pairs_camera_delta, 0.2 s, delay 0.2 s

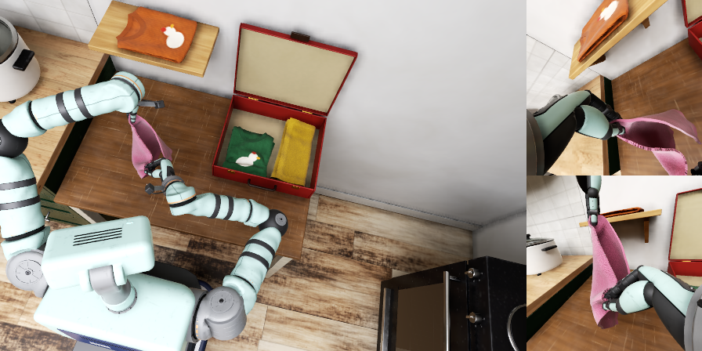R -350 -20 1055, -85 2 53, 22 -89 39, 0, tips 12 32 106, 19 43 106, 4 39 105. L -371 -166 984, -16 58 80, 37 78 -50, 0, tips 12 -33 105, 18 -42 105, 4 -38 104. Base. Camera 2036, 12 -38 -92

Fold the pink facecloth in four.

R: position x=+17 y=-7 z=-20 rotation rx=-1.8 ry=+7.1 rz=-4.7 thumb thumb_x=+5 thumb_y=+35 thumb_z=-19 index index_x=-4 index_y=-24 index_z=-13 middle middle_x=+1 middle_y=-9 middle_z=-6 | L: position x=-1 y=-2 z=+6 rotation rx=+0.6 ry=+1.2 rz=+0.1 grip=+1 thumb thumb_x=+5 thumb_y=-33 thumb_z=-18 index index_x=-3 index_y=+21 index_z=-11 middle middle_x=+0 middle_y=+8 middle_z=-5 | base forward=+0 left=+0 turn_left=+0.0
